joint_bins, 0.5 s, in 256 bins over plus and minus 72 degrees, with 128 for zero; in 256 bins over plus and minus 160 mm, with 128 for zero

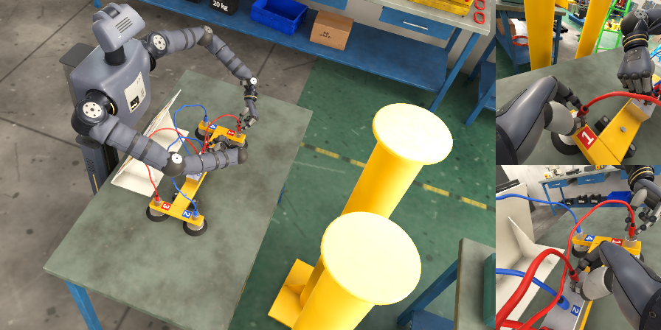R joints 66 -2 -93 48 132 -80 -43, 388 115 947, -73 -11 -67, -15 99 0, 3, tips 14 34 124, 16 59 125, 7 45 63, -10 43 56, -22 42 51. L joints 42 68 -70 80 148 -51 -37, 469 300 940, -33 -70 -64, -91 41 2, 4, tips 13 -33 124, 16 -59 125, 7 -45 62, -10 -43 56, -22 -41 51. Torso joints 801. Base. Camera 862 -1107 2478, -14 61 -78, 93 35 11

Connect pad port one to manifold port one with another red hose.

127 127 128 126 128 128 127 0 128 131 127 130 124 126 128 128 128 128 128 128 128 128 128 128 127 128 126 128 127 127 0 128 127 128 128 128 128 128 128 128 128 128 128 128 128 128 128 128 128 128
